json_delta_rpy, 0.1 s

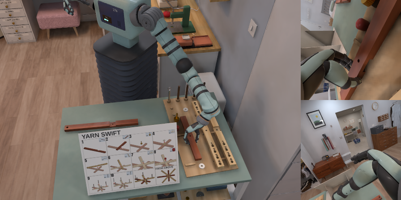R 342 73 596, -2 91 -42, 100 4 4, 81, tips 13 -10 103, 18 89 104, 3 90 105. L 295 692 25, 28 31 -91, -73 69 1, 26, tips 13 -20 104, 20 -59 105, 5 -59 105. Base. Camera 1092 1012 1185, -56 -41 -72, -59 81 -1

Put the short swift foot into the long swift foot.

{"left": {"grip": 0.14, "thumb": {"thumb_x": 0.0, "thumb_y": -1.0, "thumb_z": -0.8}}}
